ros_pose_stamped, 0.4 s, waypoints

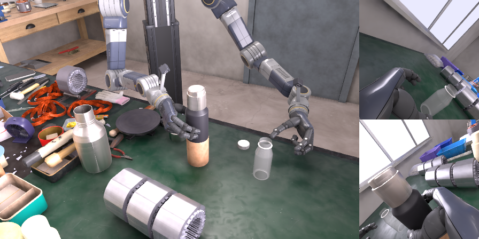R 609 -30 140, 46 80 -37, 87 -50 0, 60, tips 16 10 124, 24 84 126, 6 85 125, -11 43 56, -22 42 51. L 697 222 83, 33 -91 -26, -94 -34 -1, 77, tips 15 -1 124, 24 -93 125, 6 -93 125, -10 -40 66, -21 -40 60. Camera 1317 -234 646, -82 17 -55, 24 97 -5
right_pose: {position: {x: 0.6087, y: -0.0304, z: 0.1401}, orientation: {x: -0.717, y: -0.413, z: -0.485, w: 0.281}}
right_gripper: {position: 0.0597}
right_thumb: {thumb_x: 0.0156, thumb_y: 0.0097, thumb_z: 0.1242}
right_index: {index_x: 0.0237, index_y: 0.0836, index_z: 0.1256}
right_middle: {middle_x: 0.0057, middle_y: 0.0852, middle_z: 0.1253}
right_ring: {ring_x: -0.0105, ring_y: 0.0429, ring_z: 0.0557}
right_little: {little_x: -0.0220, little_y: 0.0416, little_z: 0.0506}
left_pose: {position: {x: 0.6969, y: 0.2217, z: 0.0827}, orientation: {x: 0.650, y: -0.456, z: 0.500, w: 0.346}}
left_gripper: {position: 0.0771}
left_thumb: {thumb_x: 0.0150, thumb_y: -0.0007, thumb_z: 0.1243}
left_index: {index_x: 0.0236, index_y: -0.0932, index_z: 0.1253}
left_middle: {middle_x: 0.0059, middle_y: -0.0925, middle_z: 0.1253}
left_ring: {ring_x: -0.0098, ring_y: -0.0403, ring_z: 0.0660}
left_little: {little_x: -0.0215, little_y: -0.0395, little_z: 0.0596}

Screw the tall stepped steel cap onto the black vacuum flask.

right_pose: {position: {x: 0.6085, y: -0.0306, z: 0.1394}, orientation: {x: -0.718, y: -0.413, z: -0.484, w: 0.281}}
right_gripper: {position: 0.0731}
right_thumb: {thumb_x: 0.0156, thumb_y: -0.0006, thumb_z: 0.1243}
right_index: {index_x: 0.0239, index_y: 0.0932, index_z: 0.1256}
right_middle: {middle_x: 0.0059, middle_y: 0.0949, middle_z: 0.1255}
right_ring: {ring_x: -0.0107, ring_y: 0.0420, ring_z: 0.0575}
right_little: {little_x: -0.0218, little_y: 0.0411, little_z: 0.0526}
left_gripper: {position: 0.0776}
left_thumb: {thumb_x: 0.0149, thumb_y: -0.0007, thumb_z: 0.1243}
left_index: {index_x: 0.0238, index_y: -0.0935, index_z: 0.1259}
left_middle: {middle_x: 0.0059, middle_y: -0.0934, middle_z: 0.1253}
left_little: {little_x: -0.0213, little_y: -0.0395, little_z: 0.0597}
